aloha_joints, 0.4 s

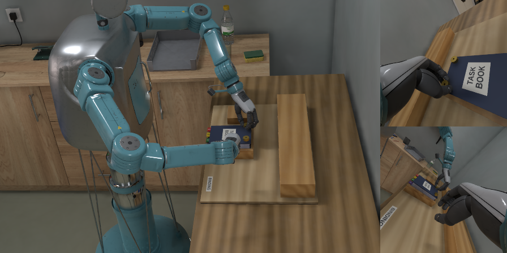R joints 64 60 -77 85 135 -52 -81, 474 -234 1001, 7 34 -94, 19 92 34, 21, tips 15 29 125, 24 64 126, 6 65 125. L joints 85 25 -111 91 50 -37 49, 506 39 933, 0 0 -100, -76 65 0, 13, tips 18 -33 124, 23 -59 124, 6 -62 125. Torso joints 400. Base. Camera 599 -1634 2138, -15 80 -58, 99 11 -10
[1.477, 0.442, -1.932, 1.597, 0.881, -0.638, 0.857, 0.13, 0.018, -0.033, 0.124, 0.023, -0.059, 0.124, 0.006, -0.062, 0.125, 1.121, 1.042, -1.336, 1.482, 2.357, -0.908, -1.415, 0.22, 0.015, 0.029, 0.125, 0.024, 0.064, 0.126, 0.006, 0.065, 0.125, 0.400, 0.000, 0.000, 0.000]

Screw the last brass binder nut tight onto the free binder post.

[1.476, 0.443, -1.929, 1.600, 0.878, -0.641, 0.859, 0.01, 0.015, -0.047, 0.120, 0.022, -0.054, 0.123, 0.006, -0.057, 0.123, 1.121, 1.042, -1.336, 1.481, 2.357, -0.908, -1.416, 0.22, 0.014, 0.029, 0.125, 0.024, 0.064, 0.126, 0.006, 0.065, 0.125, 0.400, 0.000, 0.000, 0.000]
